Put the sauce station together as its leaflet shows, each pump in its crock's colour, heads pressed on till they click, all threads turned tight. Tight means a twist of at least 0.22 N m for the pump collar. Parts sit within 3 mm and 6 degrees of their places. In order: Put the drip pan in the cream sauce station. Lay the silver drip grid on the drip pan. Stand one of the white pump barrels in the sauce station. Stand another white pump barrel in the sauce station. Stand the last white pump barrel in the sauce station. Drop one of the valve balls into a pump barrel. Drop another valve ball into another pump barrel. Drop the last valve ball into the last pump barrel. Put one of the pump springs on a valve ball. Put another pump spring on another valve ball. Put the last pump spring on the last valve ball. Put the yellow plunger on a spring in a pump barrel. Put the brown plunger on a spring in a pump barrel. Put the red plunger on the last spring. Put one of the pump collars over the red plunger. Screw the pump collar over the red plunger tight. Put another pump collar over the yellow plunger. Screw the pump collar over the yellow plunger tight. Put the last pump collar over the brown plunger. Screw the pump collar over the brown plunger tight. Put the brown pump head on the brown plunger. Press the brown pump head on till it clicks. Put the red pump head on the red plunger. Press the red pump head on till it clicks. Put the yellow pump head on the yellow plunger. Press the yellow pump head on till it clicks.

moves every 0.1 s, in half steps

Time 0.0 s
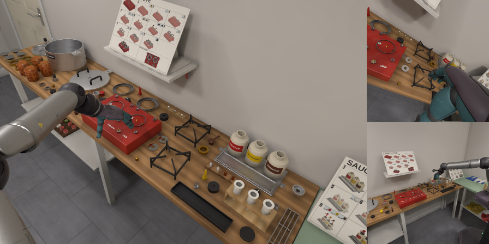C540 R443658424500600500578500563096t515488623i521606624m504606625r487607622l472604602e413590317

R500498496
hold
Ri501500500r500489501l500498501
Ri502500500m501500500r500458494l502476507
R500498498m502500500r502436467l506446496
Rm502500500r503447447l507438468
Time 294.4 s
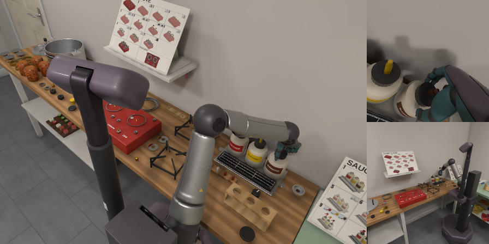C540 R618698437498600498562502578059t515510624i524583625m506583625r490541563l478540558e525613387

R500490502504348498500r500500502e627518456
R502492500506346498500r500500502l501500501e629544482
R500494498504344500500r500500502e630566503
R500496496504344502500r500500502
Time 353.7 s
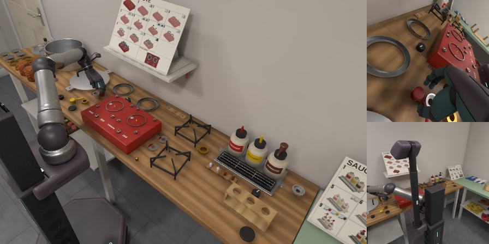C540 R381719581500600500576500435044t515517624i524576625m506576626r490540566l479539560e346646512

R514518501
R510528501
R506536498
R504536498
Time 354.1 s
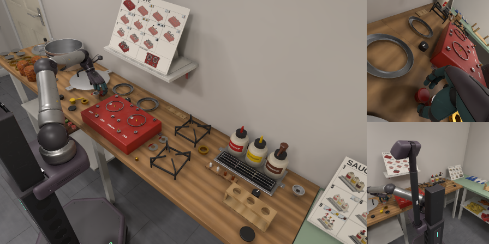C540 R382724582500600500576500435044t515517624i524576625m506576626r490540566l479539560e347648513

R502528498t500506500i500495500m500494500
hold
R500506498i500495500m500494500
Rt500505500i500495500m500494500
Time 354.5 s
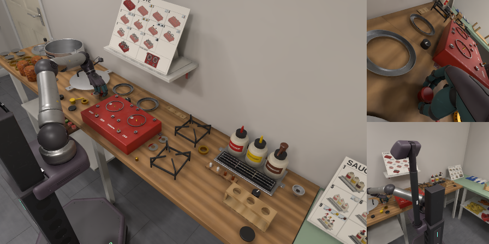C540 R383727582500600500576500435033t515523624i524571625m506570626r490540566l479539560e347650514

Rt500504500i500495500m500494500
Rt500504500i500495500m500494500
Rt500504500i500494500m500494500
Rt500502500i500494500m500494499
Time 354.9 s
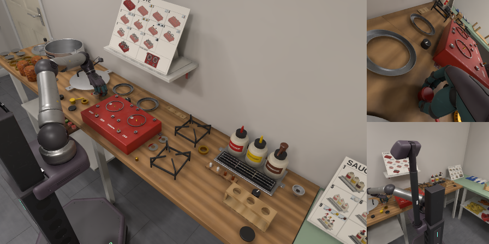C540 R383727582500600500576500435024t515526625i524566626m506565626r490540566l479539560e347650514

Rt499500500i500497500m500499499
Rt500510498i499497499m500496498r500500499l500500499
Rt502520494i498494497m500493496r500500497l500500497
Rt503526491i498490496m500489495l501500497
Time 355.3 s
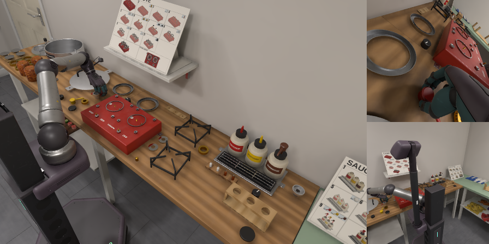C540 R383727582500600500576500435021t515528624i524564625m506563625r490540564l479539558e347650514

Rt503523492m500488495r500500497
R500498496t502522493i499488496r500500497l501501497
R500496496m499487495
Rr500500497
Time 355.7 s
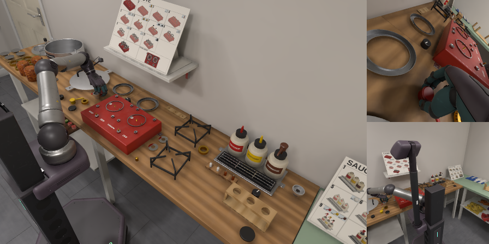C540 R383727582500600500576500435020t516529624i525563625m506563625r490540561l479540555e347650514

Rr500500497l500500498
hold
Ri497489497m500488495r500501497l500500498
hold
hold
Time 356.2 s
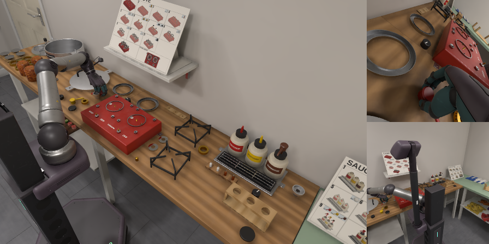C540 R383727582500600500576500435020t516529624i524564625m506563625r491541557l479540552e347649514

R502496504r499501499l500501499
R501490512
R503470514
R503446510r500501499l500501499
